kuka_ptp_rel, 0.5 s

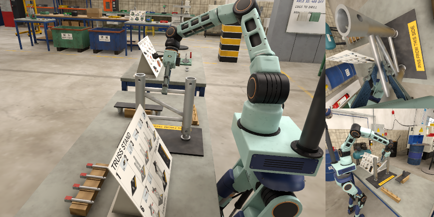R joints 85 47 54 89 -9 75 -31, 400 -276 274, 9 51 -86, -1 -86 -51, 18. Torso joints 392. Base. Camera 322 783 671, 7 -90 -42, -99 -10 4

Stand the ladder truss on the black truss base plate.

PTP_REL {A1 -1.07, A2 2.47, A3 -1.78, A4 0.88, A5 -1.40, A6 -2.95, A7 -0.98}
GRIP(0.3)
